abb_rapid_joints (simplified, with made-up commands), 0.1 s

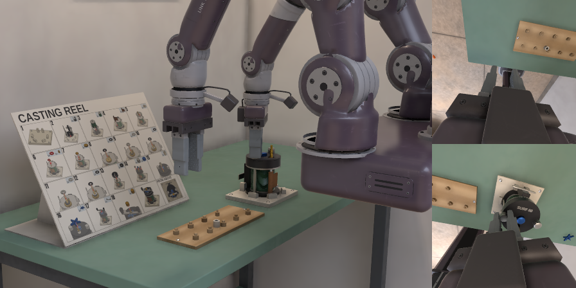R joints 3 29 31 88 0 33 -29, 465 -211 977, -1 0 -100, 43 -90 -1, 16. L joints 0 7 33 111 0 29 0, 369 190 1033, 0 0 -100, -1 -100 0, 32. Torso joints 797. Base. Camera -401 1183 1348, 57 -80 -21, -81 -58 1
T_ROB_R: MoveAbsJ [3.3,28.6,31.2,87.5,0.4,33.1,-29.4], v10, fine, tool0;
T_ROB_R: g_MoveTo 16.4;
T_ROB_L: MoveAbsJ [0.0,6.6,33.5,110.9,-0.4,29.1,-0.1], v10, fine, tool0;
T_ROB_L: g_MoveTo 31.8;
Set_torso [797.1];
Set_base [0.0,0.0,0.0];

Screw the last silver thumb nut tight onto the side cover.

T_ROB_R: MoveAbsJ [3.3,29.2,30.9,87.0,0.3,33.7,-0.3], v30, fine, tool0;
T_ROB_R: g_MoveTo 10.6;
T_ROB_L: MoveAbsJ [0.0,6.8,33.4,110.8,-0.4,29.2,-0.1], v10, fine, tool0;
Set_base [0.0,0.1,0.0];
